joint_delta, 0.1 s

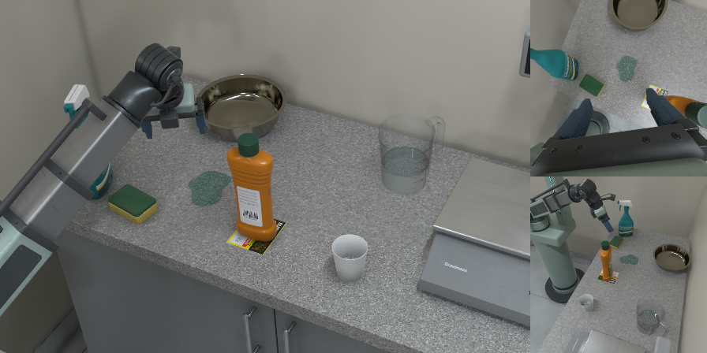R joints -71 118 87 120 18 -102 135, 209 661 1136, -21 34 -92, 85 53 1, 94. Camera 1084 -428 2189, -40 64 -65, 88 48 -6

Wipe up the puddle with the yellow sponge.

R486477493493522496418500
